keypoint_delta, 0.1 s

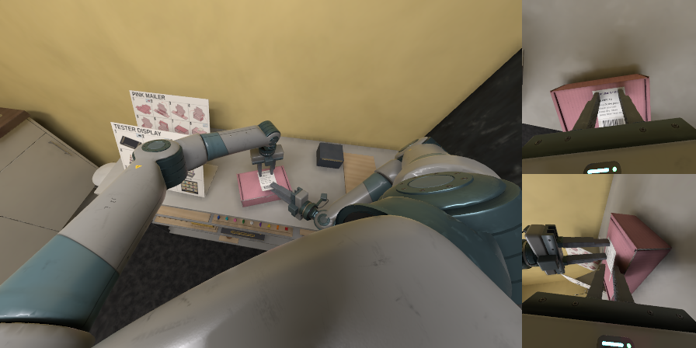R 57 680 363, -65 32 69, 12 94 -31, 18. L 22 692 449, -1 100 3, 98 0 21, 44. Base. Head -26 57. Camera 1649, 0 84 54, 100 0 0

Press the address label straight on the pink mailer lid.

R500496500500501501500501500 L499504500504500501495500499
